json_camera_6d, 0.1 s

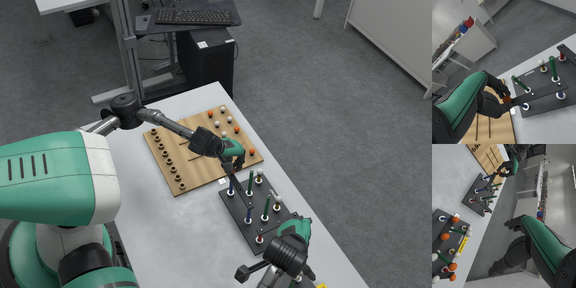R 200 248 936, 53 56 64, -15 -68 72, 96, tips 15 -12 123, 21 106 124, 4 106 125, -13 107 122, -28 104 102. L 51 76 1285, -1 63 78, -81 46 -38, 13, tips 15 -32 125, 24 -59 126, 6 -61 125, -10 -43 56, -22 -41 51. Base. Camera 1211, 1 -63 -78
{"right": {"position": [0.200, 0.248, 0.936], "rotation": [-0.834, 0.476, 0.279, -0.146, -0.678, 0.721], "gripper": 0.096, "thumb": [0.015, -0.012, 0.123], "index": [0.021, 0.106, 0.124], "middle": [0.004, 0.106, 0.125], "ring": [-0.013, 0.107, 0.122], "little": [-0.028, 0.104, 0.102]}, "left": {"position": [0.051, 0.076, 1.285], "rotation": [0.591, 0.628, -0.506, -0.806, 0.456, -0.377], "gripper": 0.013, "thumb": [0.015, -0.032, 0.125], "index": [0.024, -0.059, 0.126], "middle": [0.006, -0.061, 0.125], "ring": [-0.010, -0.043, 0.056], "little": [-0.022, -0.041, 0.051]}, "base": [0.000, 0.000, 0.000]}

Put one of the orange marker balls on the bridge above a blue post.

{"right": {"position": [0.200, 0.248, 0.936], "rotation": [-0.834, 0.476, 0.278, -0.146, -0.678, 0.721], "gripper": 0.096, "thumb": [0.015, -0.012, 0.123], "index": [0.021, 0.106, 0.124], "middle": [0.004, 0.106, 0.125], "ring": [-0.013, 0.107, 0.122], "little": [-0.028, 0.104, 0.102]}, "left": {"position": [0.051, 0.082, 1.293], "rotation": [0.591, 0.628, -0.506, -0.807, 0.456, -0.376], "gripper": 0.000, "thumb": [0.016, -0.045, 0.121], "index": [0.022, -0.050, 0.123], "middle": [0.006, -0.057, 0.123], "ring": [-0.011, -0.043, 0.056], "little": [-0.021, -0.041, 0.051]}, "base": [0.000, 0.000, 0.000]}
